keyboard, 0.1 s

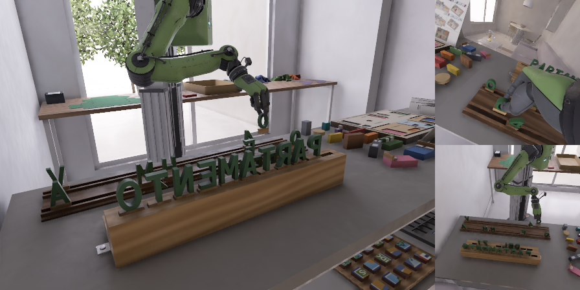R 147 195 902, 26 96 8, 50 -7 -86, 2, tips 15 33 124, 16 58 126, 7 43 72, -10 40 64. Base. Camera 321, -1 32 95, 100 3 0

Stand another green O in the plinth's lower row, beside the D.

> a2 r8 s8 k1 q1 x2
